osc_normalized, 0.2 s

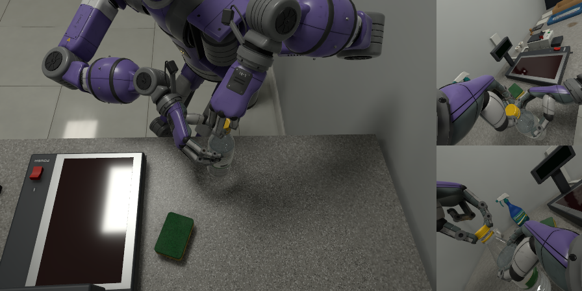R 255 351 1045, -48 84 -26, 87 50 0, 54, tips 16 13 124, 21 81 125, 5 83 125, -12 82 122. L 254 355 1132, 0 0 -100, -98 -19 0, 23, tips 15 -27 124, 24 -64 125, 6 -65 125, -10 -43 56. Camera 537 556 1638, -40 -30 -87, -67 74 6

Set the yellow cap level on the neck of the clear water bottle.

[0.000, 0.000, 0.000, 0.000, 0.000, 0.000, 0.19, 0.000, 0.000, 0.000, 0.000, 0.000, 0.000, 0.000, 0.000, 0.000, 0.000, 0.000, 0.000, 0.000, 0.000, -0.023, 0.000, 0.000, 0.000, 0.83, 0.000, 0.000, 0.000, 0.000, 0.000, 0.000, 0.000, 0.000, 0.000, 0.000, 0.000, 0.000]
